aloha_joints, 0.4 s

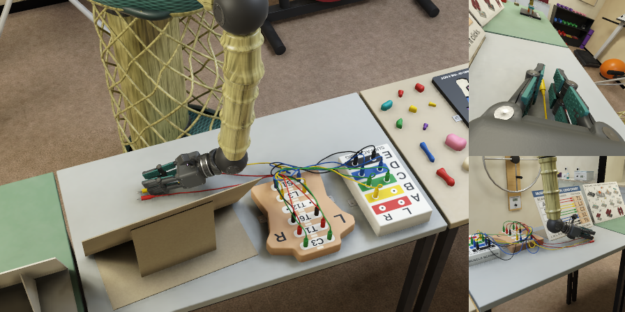R joints 105 27 -10 110 -64 -64 6, 311 -595 35, -79 -51 -35, -54 84 -1, 20. Torso joints 767. Camera 1133 -1498 1464, -35 57 -74, 86 50 -2
[1.827, 0.477, -0.172, 1.920, -1.117, -1.115, 0.100, 0.18, 0.767]

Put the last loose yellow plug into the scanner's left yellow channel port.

[1.810, 0.481, -0.170, 1.916, -1.132, -1.105, 0.109, 0.18, 0.767]
